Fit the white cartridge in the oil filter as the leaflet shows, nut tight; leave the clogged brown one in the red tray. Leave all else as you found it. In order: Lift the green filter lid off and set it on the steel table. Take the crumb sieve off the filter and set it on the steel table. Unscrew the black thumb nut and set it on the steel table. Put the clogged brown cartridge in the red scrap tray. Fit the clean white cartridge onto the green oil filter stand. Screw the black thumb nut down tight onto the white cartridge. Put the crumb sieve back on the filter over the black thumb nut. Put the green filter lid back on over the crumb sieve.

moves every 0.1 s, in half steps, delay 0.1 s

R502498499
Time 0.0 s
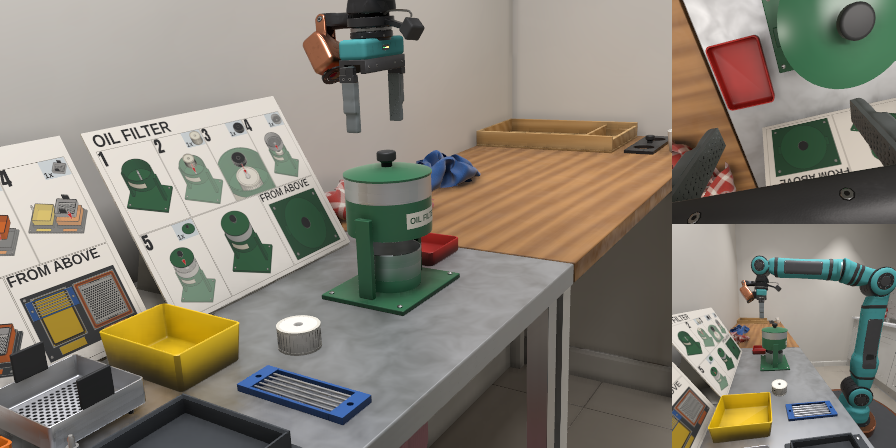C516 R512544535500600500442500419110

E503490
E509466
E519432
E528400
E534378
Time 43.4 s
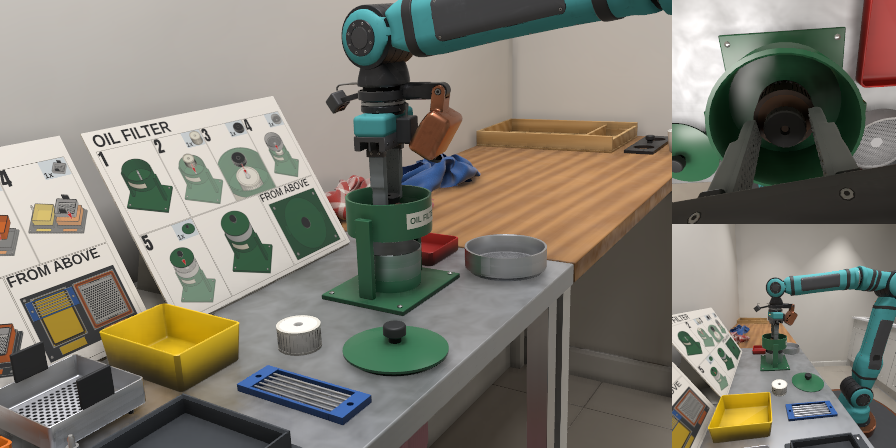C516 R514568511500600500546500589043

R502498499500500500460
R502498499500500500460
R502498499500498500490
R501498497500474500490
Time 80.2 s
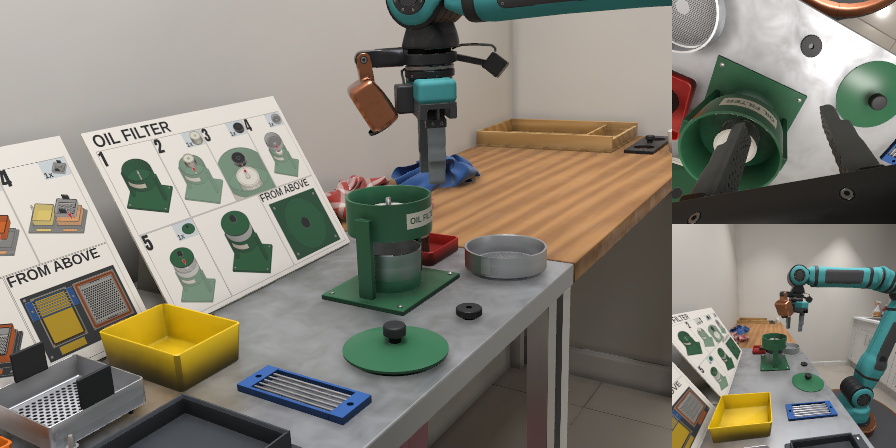C516 R531556490500600501512501401062

R535570455498454500500
R528582465500454500500
R522592473500454500500
R516598480500456500500
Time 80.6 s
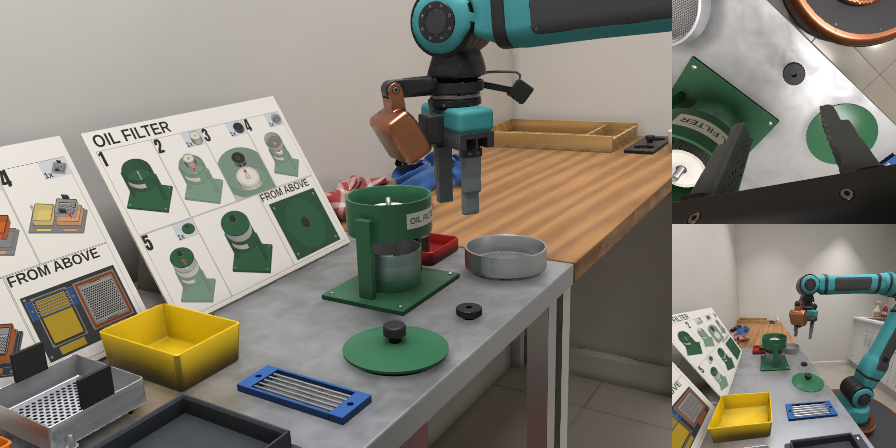C516 R536568482500600500537500407062

R511598485500458500500
R507592490500464500500
R505572496500472500500
R504550498500482500500
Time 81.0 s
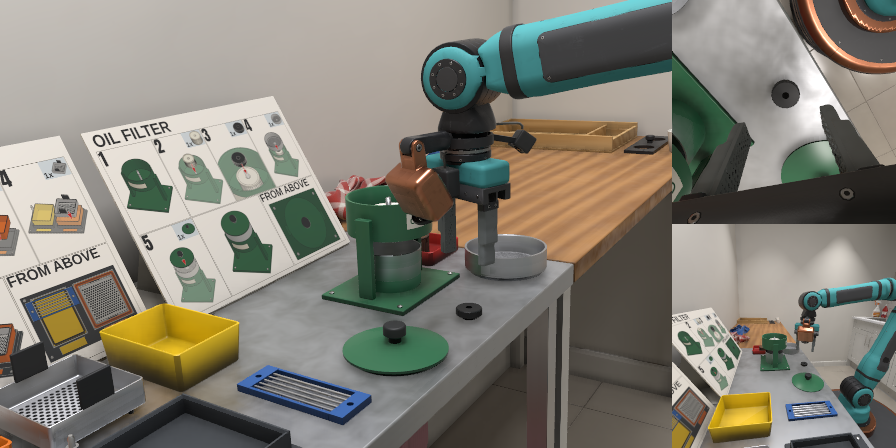C516 R538586480500600500559500420062

R503526500
R501510498
R501502498
hold
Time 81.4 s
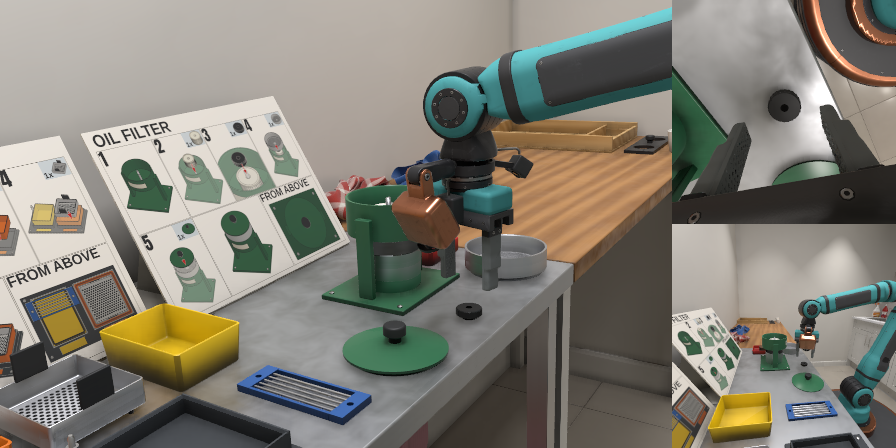C516 R538589480500600500563500422062

hold
R501514498
R500532497
R500546497
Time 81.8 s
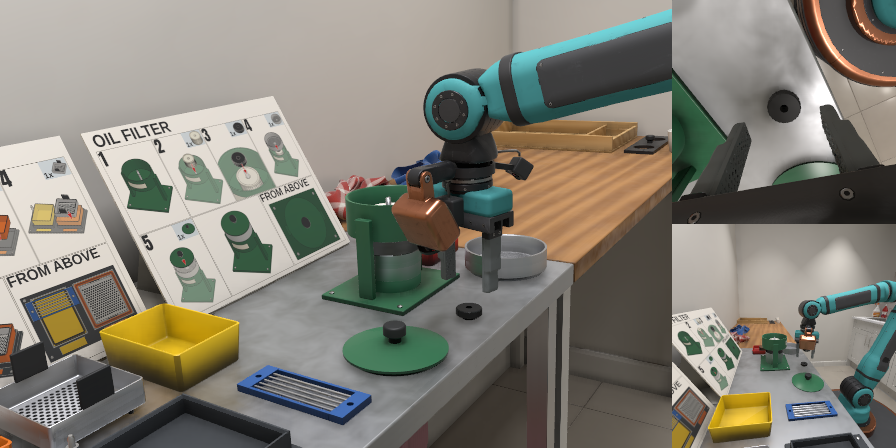C516 R538591480500600500563500422062

R501550498
R501544498
R503536500
R500520500
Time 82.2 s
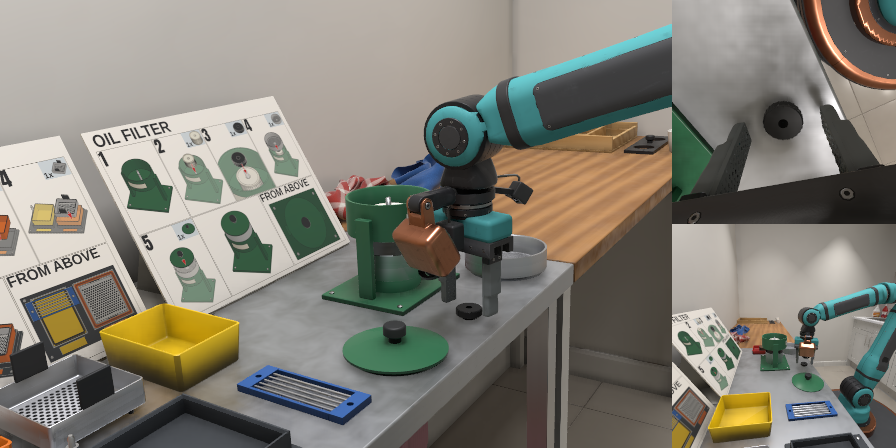C516 R538599480500600500563500422062

hold
R501502498
R501500498500500500460
R501498498500500500460
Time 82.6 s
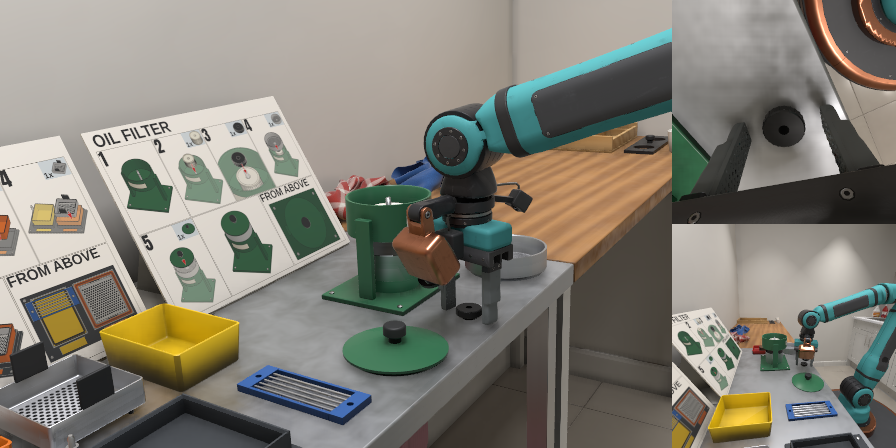C516 R538600480500600500563500422058

R501498498500500500460
R503498500500500500464
hold
hold
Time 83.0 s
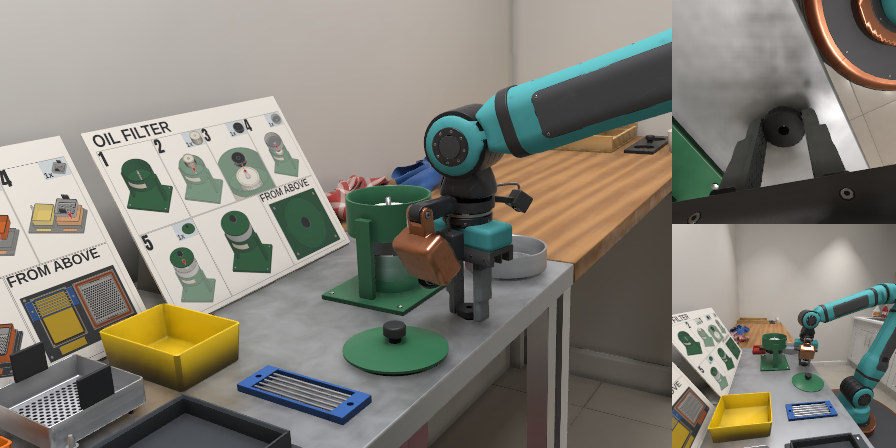C516 R538601480500600500563500422032

hold
R500480500
R500458500500498500500
R500428500500492500500
R499406502500484500500
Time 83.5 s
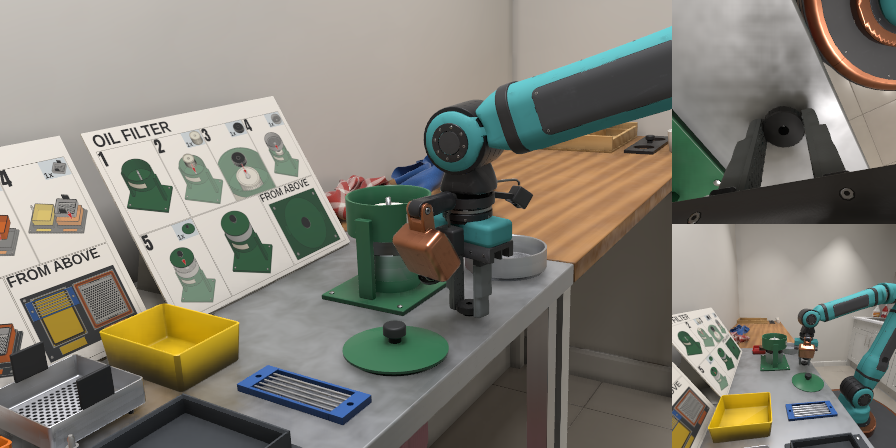C516 R538597480500600500563500422032

R495386506500474500500
R490376515500466500500
R482372525500462500500
R475376535500460500500
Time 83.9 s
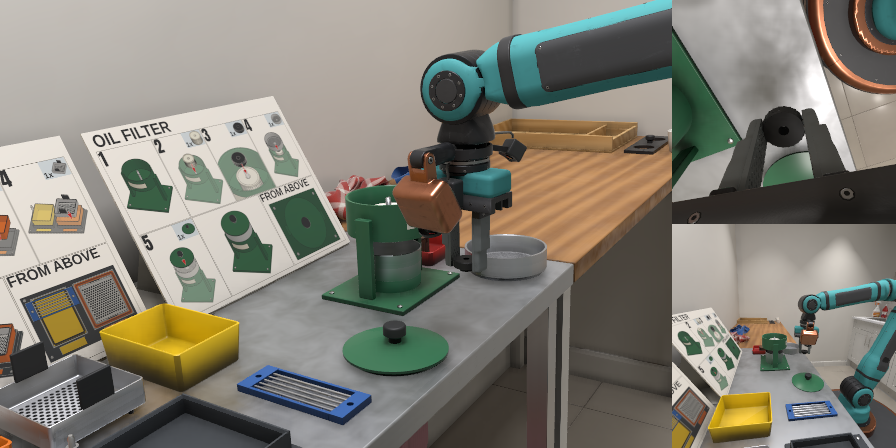C516 R537579481500600500574500433032

R464390547500460500500
R455408560500460500500
R446436573500462500500
R440462582500462500500
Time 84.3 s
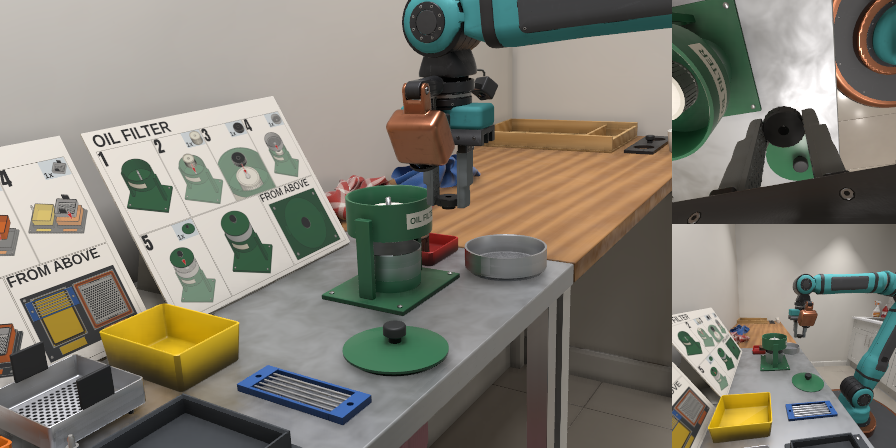C516 R531561489499600500587501451032

R433488592500464500500
R431504595502466499500
R440518583502472499500
R454526564502478499500
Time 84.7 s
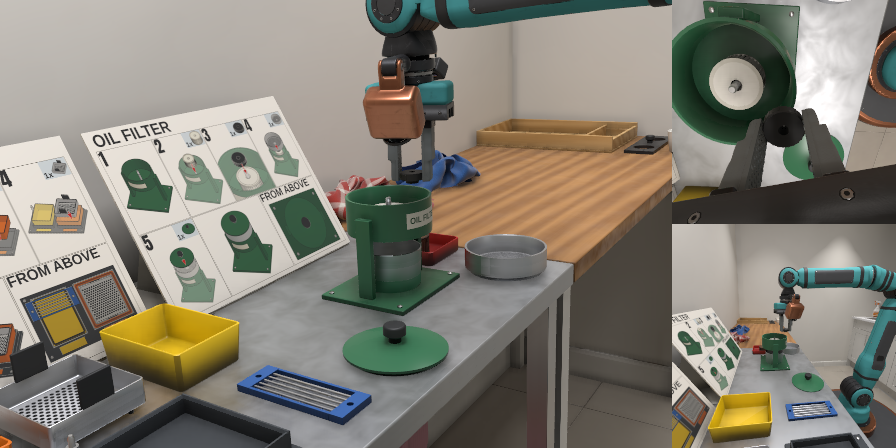C516 R519559504500600499595500470032

R473526537500486500500
R488522518
hold
R500506500
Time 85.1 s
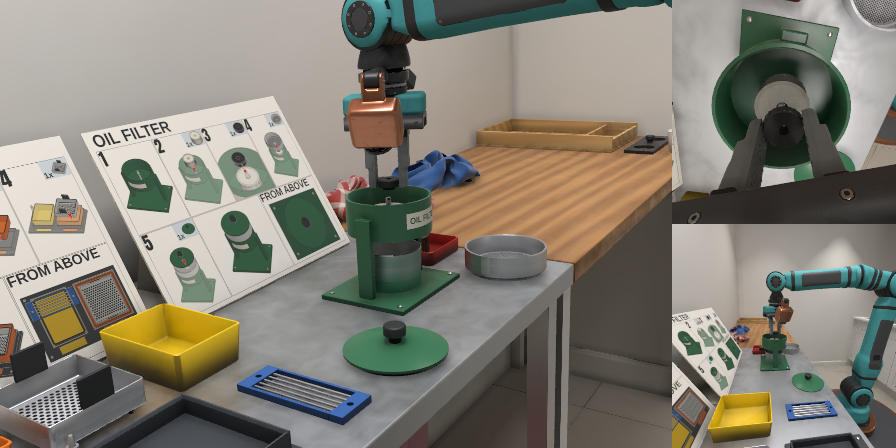C516 R515563511500600499598500478032

hold
hold
hold
hold
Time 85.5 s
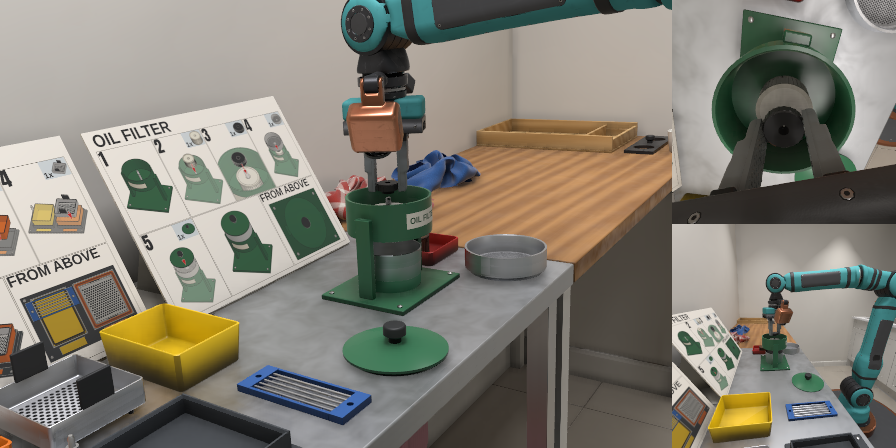C516 R514564511500600500598500478032

R502500498
R502504500
R500508500
R500510500
R502510498
R502510498
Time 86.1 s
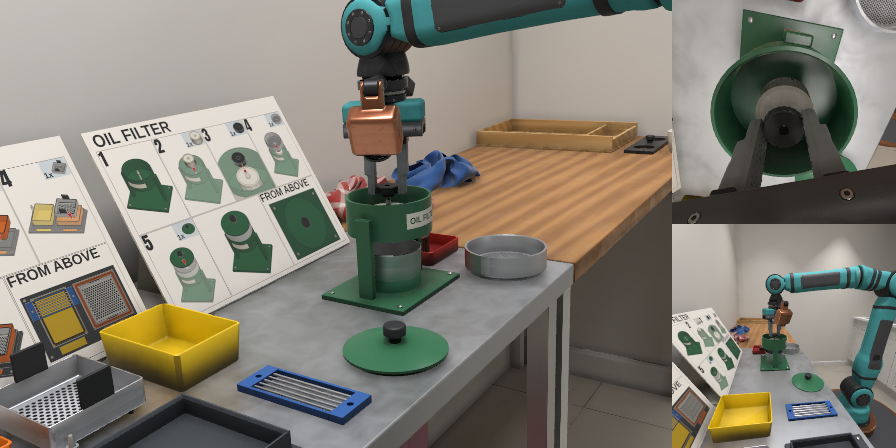C516 R514565511500600499598500478032

R502510498
R502512500
R502510500
hold
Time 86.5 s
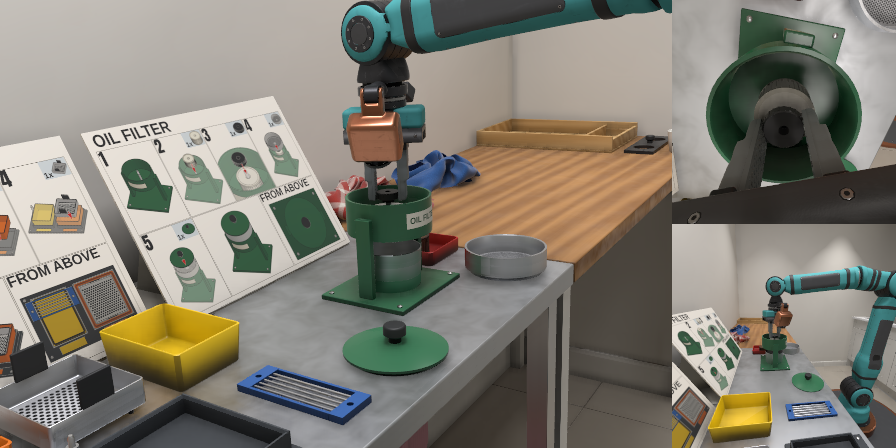C516 R514567511500600499598500478032

hold
R500500500502546500500
R500500500502592500500
R502500499502628499500
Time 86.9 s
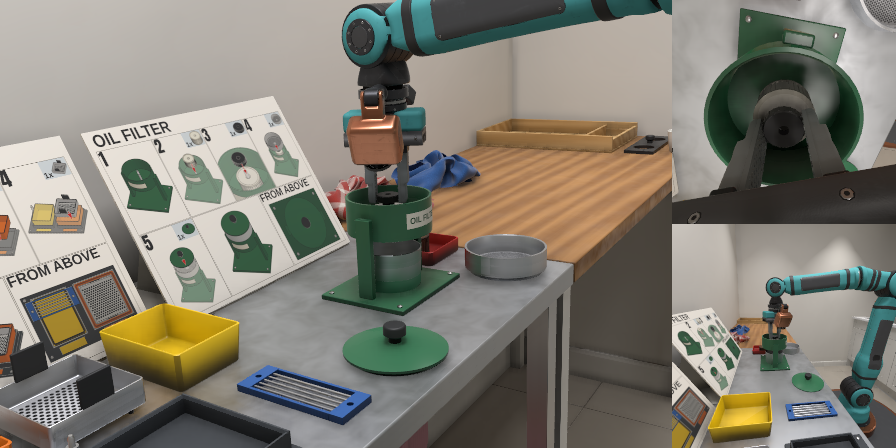C516 R514568511500600500594500467032

R502500499500640500500
R502500499501642502500
R501500499501644501500
R503500499500644500500
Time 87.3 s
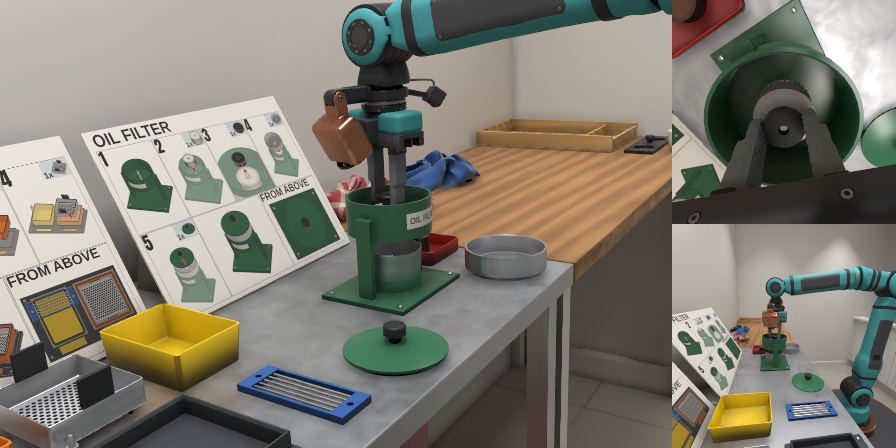C516 R514568511500600500533500406032

R503500499500644500500
R502500498500644500500
R502500500502644500500
R502500499499644498500
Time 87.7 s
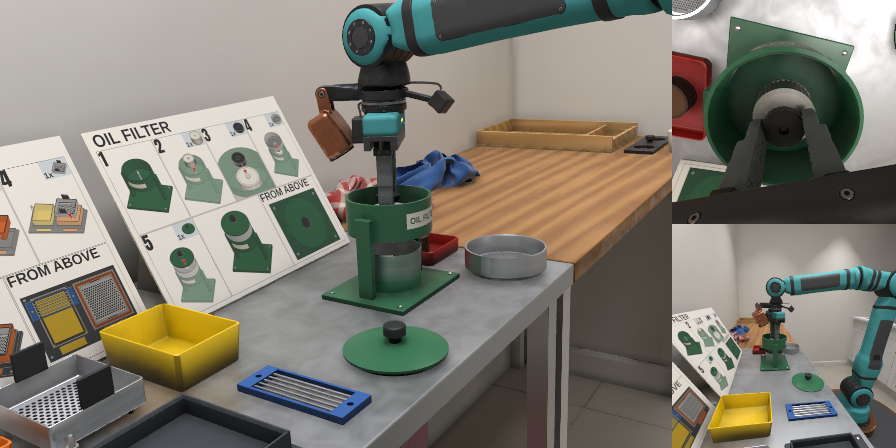C516 R514568511500600500453500412032

R502500499500644500500
R502500499500642500500
R501500498501642498500
R501500498501642498500
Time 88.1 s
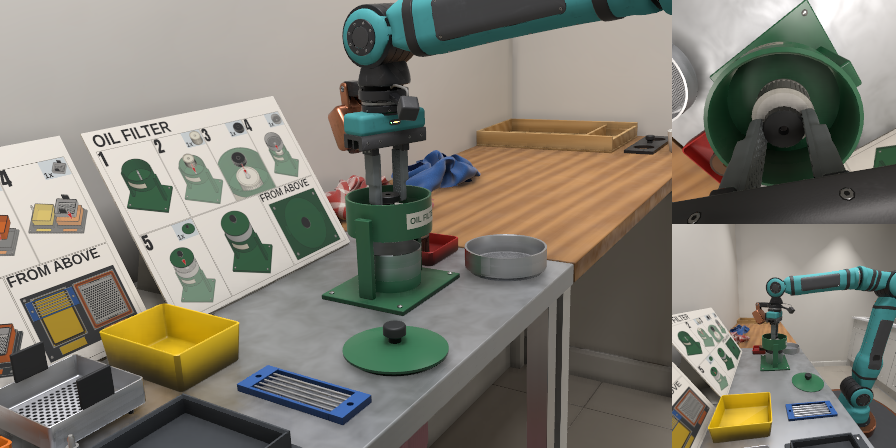C516 R514568511500600500406500465032

R502500499500644500500
R502500498500644500500
R502500498500644500500
R501500497499644498500
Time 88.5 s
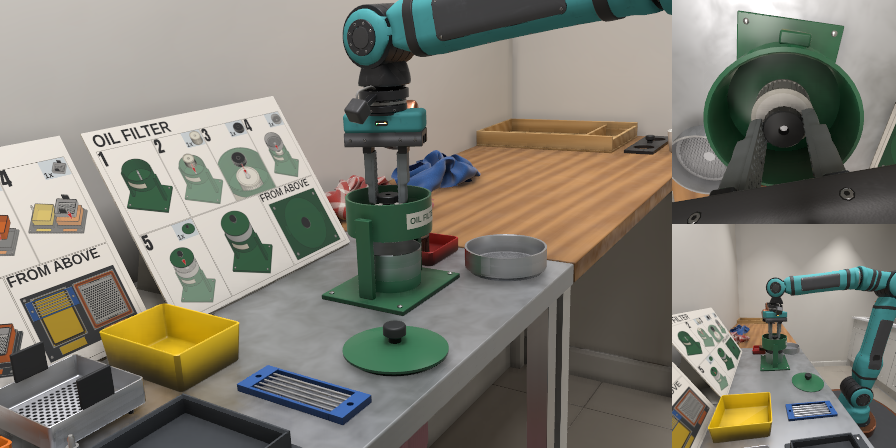C516 R515568511500600500411500546032

R501500497500644500500
R500500497500644500500
R501500498500642500500
R501500498500642500500
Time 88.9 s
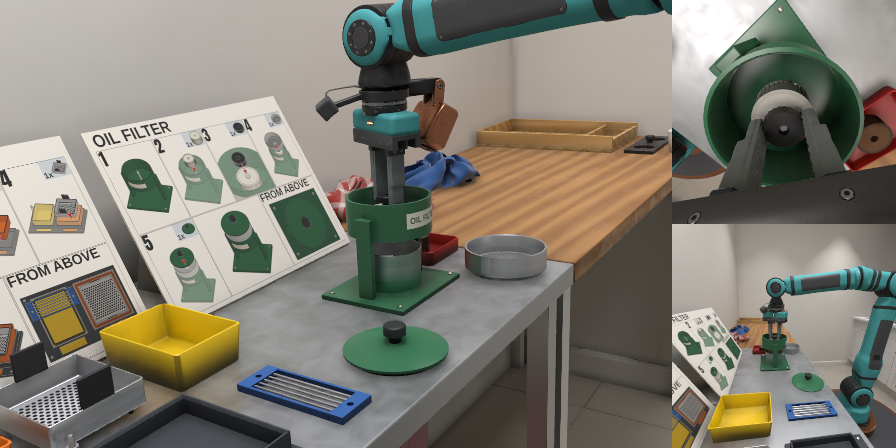C516 R515568511500600500474500597032

R500500498500636500500
R500500498498598500500
hold
R500500500500518500500
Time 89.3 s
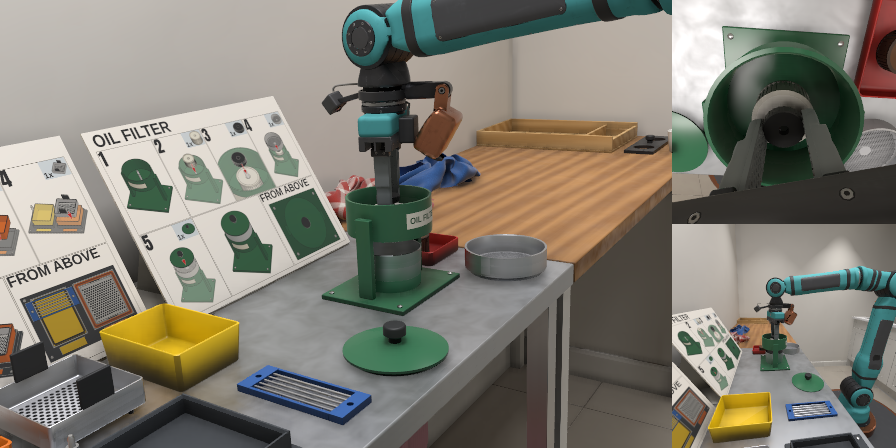C516 R515568511500600500544500590032

hold
hold
hold
R502498499
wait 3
R502498499500500500500
hold
hold
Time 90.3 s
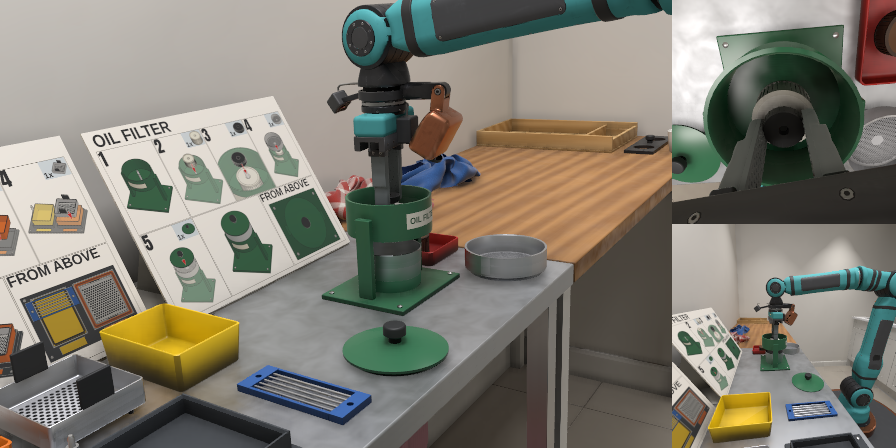C516 R515568511500600500546500589032

hold
R502498499500500500511
hold
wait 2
R501498497500490500500
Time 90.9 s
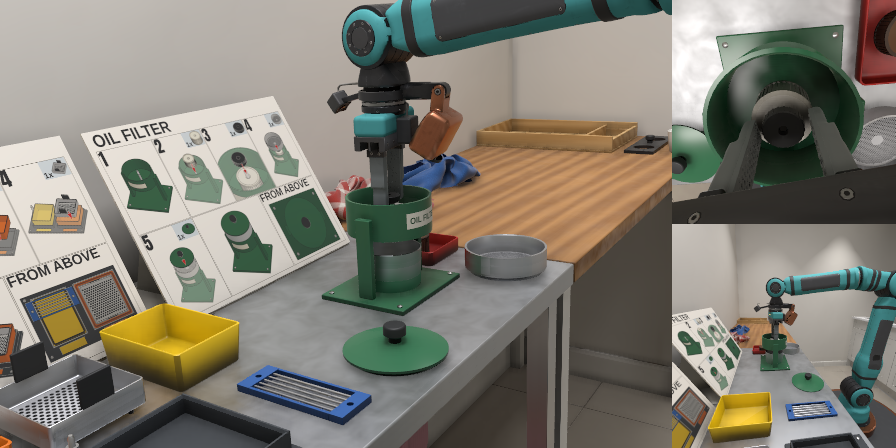C516 R515568511500600500546500589043

R501498497500454500500
R499498498500414500500
R500498500500380500500
R500498500500366500500
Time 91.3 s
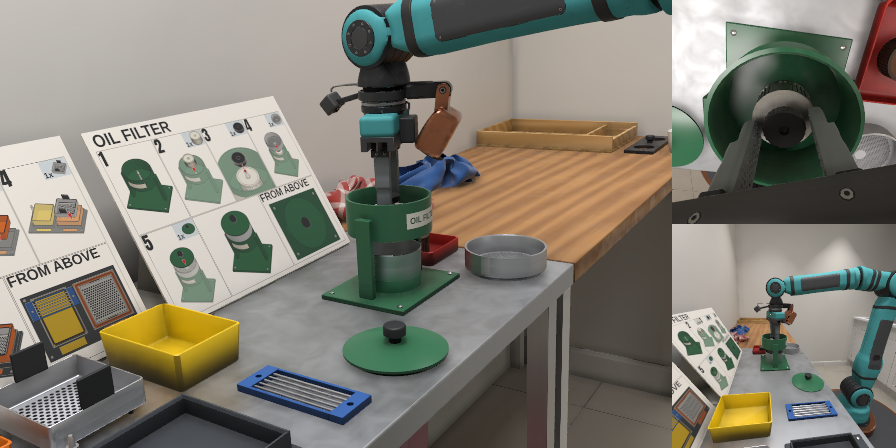C516 R514568511500600500499500600043

R502498500500360500500
R502498498500358500500
R503498499499356502500
R501498498499356502500
